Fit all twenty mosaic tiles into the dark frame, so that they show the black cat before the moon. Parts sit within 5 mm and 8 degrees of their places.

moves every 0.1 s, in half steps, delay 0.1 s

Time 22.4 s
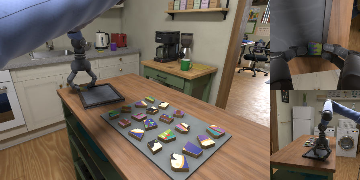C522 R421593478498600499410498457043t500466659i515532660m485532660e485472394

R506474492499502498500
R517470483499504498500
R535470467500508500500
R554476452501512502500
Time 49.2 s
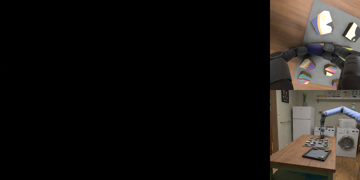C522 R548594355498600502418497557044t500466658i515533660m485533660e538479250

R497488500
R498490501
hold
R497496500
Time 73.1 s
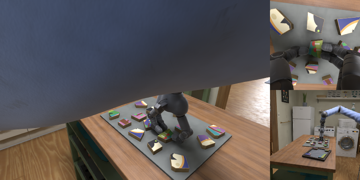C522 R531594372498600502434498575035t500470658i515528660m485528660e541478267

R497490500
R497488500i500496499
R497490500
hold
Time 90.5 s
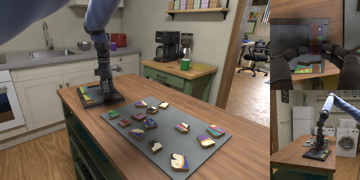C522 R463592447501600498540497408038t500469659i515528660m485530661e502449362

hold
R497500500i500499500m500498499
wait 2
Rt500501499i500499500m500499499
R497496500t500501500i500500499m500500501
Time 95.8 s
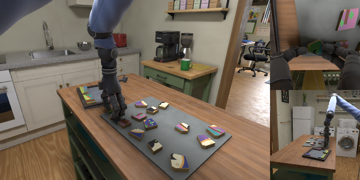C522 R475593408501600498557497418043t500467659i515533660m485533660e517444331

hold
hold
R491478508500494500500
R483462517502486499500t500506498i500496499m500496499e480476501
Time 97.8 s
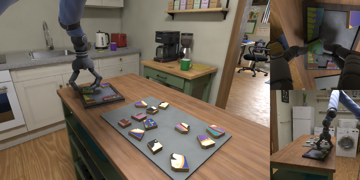C522 R433586458502600501589497546043t500468659i515533660m485533660e475436376

R499504498
R499502498
hold
hold
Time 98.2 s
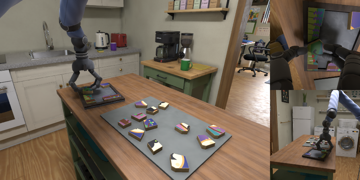C522 R434587458502600501589498546043t500468659i515533660m485533660e475436376

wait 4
R500500503
R502500506
R501504504
R498506501
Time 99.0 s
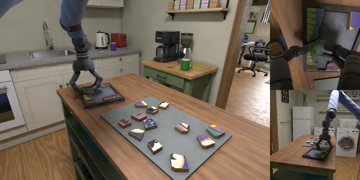C522 R434588459502600501589498546043t500468659i515533660m485533660e476437376

R497508500
R497510500
R497510500
R496508498
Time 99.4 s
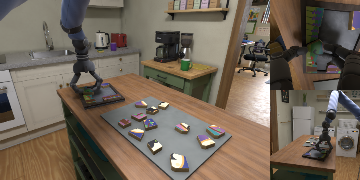C522 R434590459502600501589498546043t500468659i515533660m485533660e476438377

R492508496
R489508496
R492508496
R496506498t500502499i500498500m500498500e495502507
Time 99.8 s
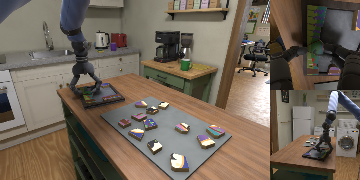C522 R433592458502600501589498546043t500468659i515533660m485533660e476439379

R497500500t500501500i500499500m500499500e494500505
R497496500t500499500i500501500m500501500
R497496500t500497500i500502501m500502501
Rt500496500i500504503m500504503
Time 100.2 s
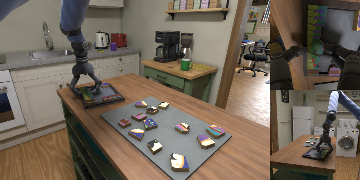C522 R433593458502600501589498546044t500467659i515534661m485534661e475439379

Rt500496502i500503502m500502502
Ri500501501m500501501
hold
hold
R499490498t500499500
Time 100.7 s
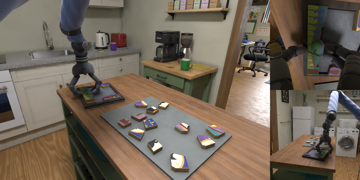C522 R433593458502600501589498546051t500463661i515537663m485536663e475439379

R499482498500502500500t500505497i500496497m500496497
R504474492500508500500i500495497m500495497
R511472482500516500500t500504498i500495498m500495498
R524472469500528500500t500499500i500500499m500500499
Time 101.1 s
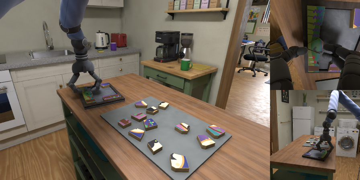C522 R434589457502600501590498543043t500467659i515533660m485533660e476437377

R536476456500542500500t500499500i500499500m500499500
R550486439500558500500t500501500i500498500m500498500
R561492427499570498500i500499500m500499500
R564496421497574500500t500501500e569508436
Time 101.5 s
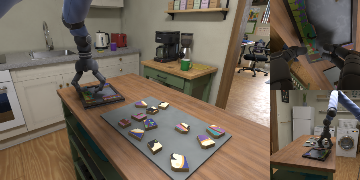C522 R445585444503600501600497501041t500467658i515531660m485531660e489436364

R563498423498574501500e568510432
R563500423498574501500e567512430
R561500424499574498500
R563498423499574498500
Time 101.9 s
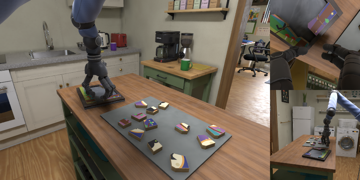C522 R460585427502600499584498446041t500468658i515531660m485531660e504438347

R561498424497572500500
R566498423497574500500e555516416
R564498424500574500500e548514412
R563496423499574498500e546516409
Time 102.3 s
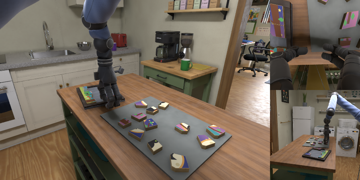C522 R474585410501600499543498410041t500468658i515531660m485531660e517441327

R563496423497574500500e543520406
R561498424498574501500e539522404
R563500426499574498500e536522404
R561502424499574498500e532524402
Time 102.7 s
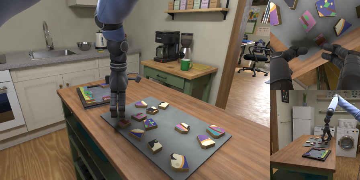C522 R487585395499600498494498400041t500468658i515531660m485531660e523444311

R561504424499572498500e531532400
R553504436499560498500e540556408
R541508449497548500500e537560429
R528512465497534500500
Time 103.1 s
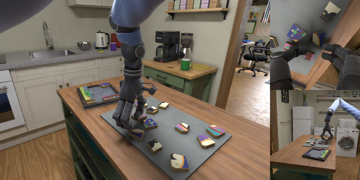C522 R500586379498600499447498415041t500468658i515531660m485531660e531452289

R514512480499520498500
R504508492499510498500
R499506498
hold
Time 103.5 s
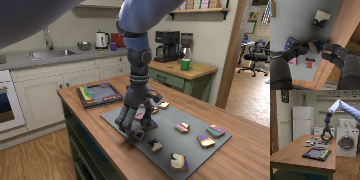C522 R503589375498600498436497424041t500468658i515531660m485531660e534458282

R498502501
R497500500
hold
hold
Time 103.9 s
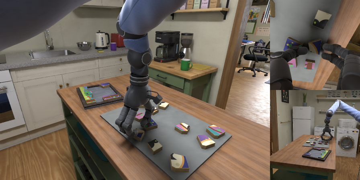C522 R503590375498600498436497423041t500468658i515531660m485531660e534458283

hold
R496504501
R496512501e516530497
R497514500e519540494
R500512500e516536494
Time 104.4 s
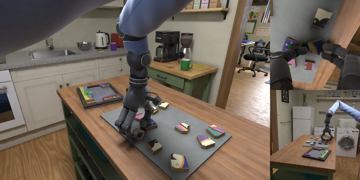C522 R503592375498600498436497423041t500468658i515531660m485531660e535460283

R498508501
R496504501
hold
hold
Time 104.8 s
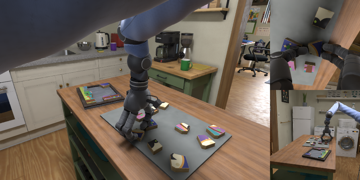C522 R503594375498600498436497423041t500468658i515531660m485531660e537465283

Rt500504500i500496500m500496500
Rt500507500i500493500m500493500
Rt500502499i500498499m500499499
Rt500503499i500498499m500498499
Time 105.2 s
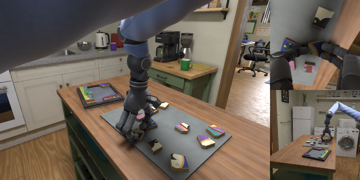C522 R503594375498600498436497423033t500471659i515528660m485527660e537465283

Rt500504498i500497499m500498499
R497496500i500497499m500497499
R497494500t500504498i500496499
R497492500m500496499
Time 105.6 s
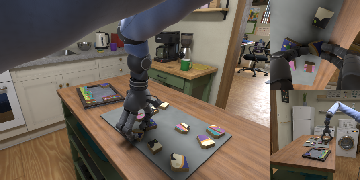C522 R503594375498600498436497423033t500472658i515528660m485527659e537465283

R497488500
hold
hold
hold
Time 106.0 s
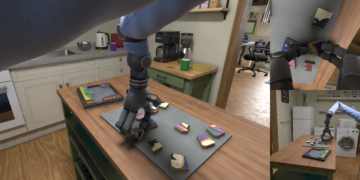C522 R503592375498600498436497423033t500472658i515527660m485527660e537464282

R493478511500494500500t500504499m500497499
R488460523500486500500t500503499i500497499
R480458541502472499500m500498499
R471470559500456500500i500498499e487472559
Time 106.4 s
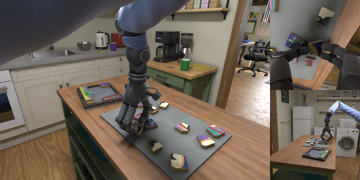C522 R502587379498600498442497419033t500472659i515527660m485527660e536462284

R464482581499442498500t500502499e483472591
R457490597499430498500e480476609
R453496603500426500500m500499500e475482610
R454496600503426500500i500499500e472484603
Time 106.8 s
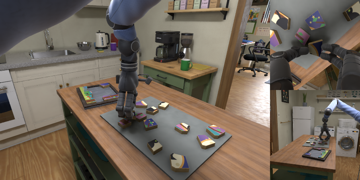C522 R494584397500600497485497401033t500471659i515527660m485527660e532455304

R452496598503424500500e468488601
R454496600502426499500e462490603
R455498599502426499500e460492597
R454496600503426500500e454490591
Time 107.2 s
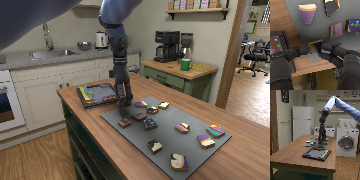C522 R484584419501600497540497408033t500472658i515528660m485527660e523451328

R452496601501424502500
R452498601502424499500
R455498601502424499500
R455496601503426500500e438494584
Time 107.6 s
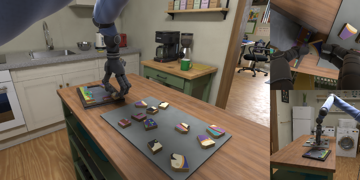C522 R474584444502600498587497451033t500472658i515528660m485527660e508448354

R454496600503426500500e432492581
R454498600502424499500e428496579
R454500600502424499500e427502578
R455500599503428500500e426504573
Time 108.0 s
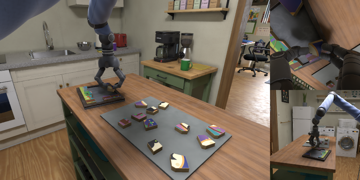C522 R465584464503600499600497499033t500472658i515528660m485527660e496446368

R463500584503438500500
R472502566503450500500
R479504544503466500500
R488504526502480499500
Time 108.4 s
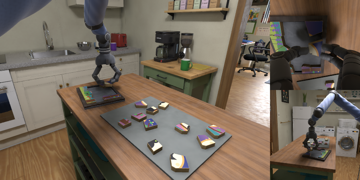C522 R458585481502600500591498541033t500472658i515528660m485527660e481447381

R493504511502490499500
R497506503
R499504498
R499502498
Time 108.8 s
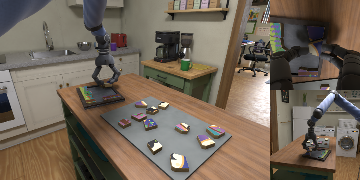C522 R457587483502600501588498547033t500472658i515528660m485527660e478448384

hold
hold
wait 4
R498502501
R498508501
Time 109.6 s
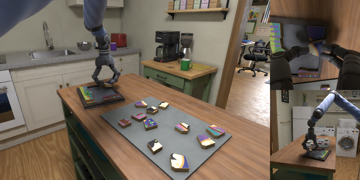C522 R457587483502600501588497547033t500472658i515528660m485527660e478448384

R498510501
R497510500
R497510500
R497508500
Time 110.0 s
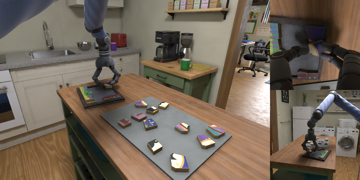C522 R457590483502600501588497547033t500472658i515528660m485527660e478449385

R498508504
R499508508
R500508506
R500506503t500501500
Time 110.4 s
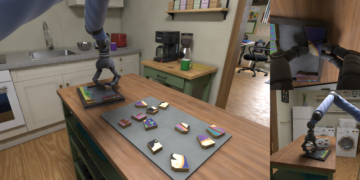C522 R457592484502600501588498547033t500472658i515528660m485527660e478451387

R497500500i500499500
Rt500499500i500501500m500501500
R497496500t500498500i500503500m500503500
Rt500497500
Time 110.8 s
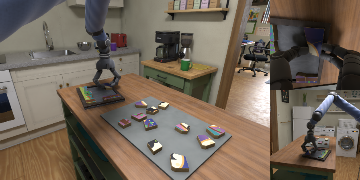C522 R457593485502600501588497547033t500472659i515528660m485527660e478452387

hold
hold
Rt500499500
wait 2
R497492500
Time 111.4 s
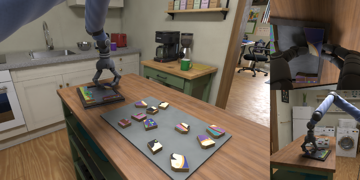C522 R457593485502600501588497547039t500468659i515530660m485530660e478452387

R499484498
R501474492500506500500
R504468480500516500500
R510470465500530500500
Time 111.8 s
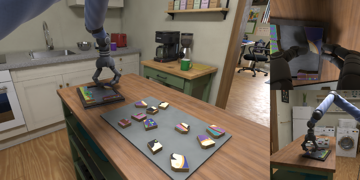C522 R457589484502600501590497544039t500468659i515530660m485530660e478450386

R517476449500544500500
R523484431500560500500
R528492419498572501500
R528496413498578501500
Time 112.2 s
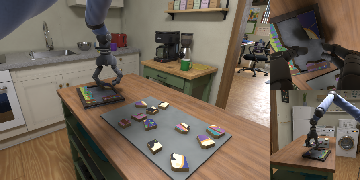C522 R462585471503600501600497508039t500468659i515530660m485530660e487447377

R527498411498580501500
R528498413498580501500e566514439
R528498413498580501500
R528498413497578500500
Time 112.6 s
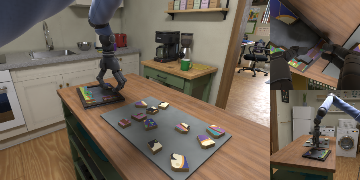C522 R469585452502600500587498450039t500468659i515531660m485530660e504450362

R528500413497578500500
R528500413498578501500
R527498414498578501500e551516425
R528498413497578500500e546514424
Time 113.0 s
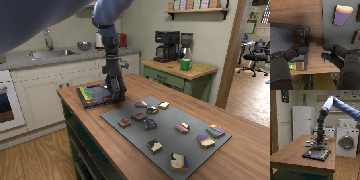C522 R476585430500600499537499407039t500468659i515531660m485530660e520454341

R528498413497578500500e543516421
R527498414498578501500
R528498413498578501500
R528502413497578500500e537522414
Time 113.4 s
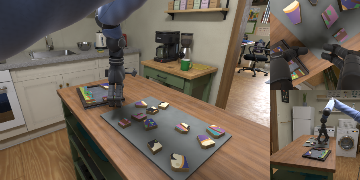C522 R483585411499600499478498402039t500468659i515531660m485530660e530458322

R527504417497576500500e531520416
R523506428497566500500e527522424
R517508443498552501500e521520438
R510510463500536500500e515518459
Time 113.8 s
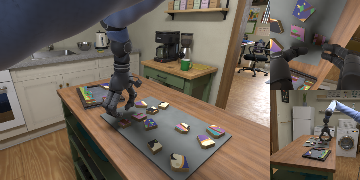C522 R488586396498600499437498422039t500468659i515531660m485530660e534461308

R505510478499522498500
R501510489
R497508497
R497504500
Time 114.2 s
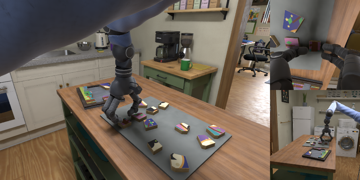C522 R490589392498600498427498432039t500468659i515531660m485530660e536464302

R497502500500500500500
hold
hold
hold
R498506501
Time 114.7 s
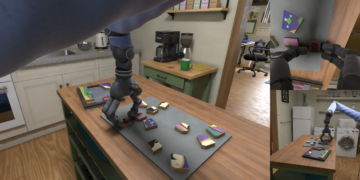C522 R490590392498600498427498432039t500468659i515531660m485530660e537465302

R500514500
R500514500
R498510501
R496506501
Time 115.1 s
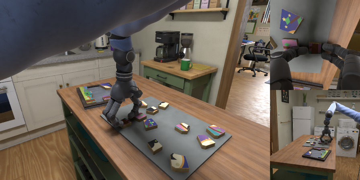C522 R490592392498600498427497432039t500468659i515531660m485530660e537467303

R496504501
R497500500
hold
Rt500505500i500496500m500496500
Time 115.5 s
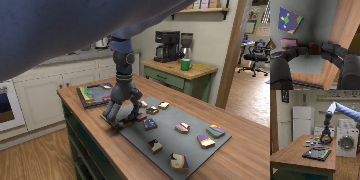C522 R490594392498600498427498432039t500468659i515531660m485530660e538467304

Ri500495500m500495500
Rt500505500i500495500m500495500
Rt500503500i500495500m500495500
Rt500499499i500499499m500499499
Rt500501498i500498498m500498498
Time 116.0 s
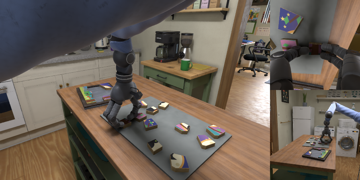C522 R490594392498600498427498432032t500472659i515527661m485526661e538467304

Rt500503497i500497498m500497498
Rt500504498
Rt500505498i500496499m500496499
hold
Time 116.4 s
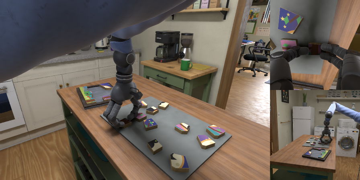C522 R490594392498600498427498432032t500471658i515526660m485526660e538467304

R497496500
R497492500
R497488500
R497490500
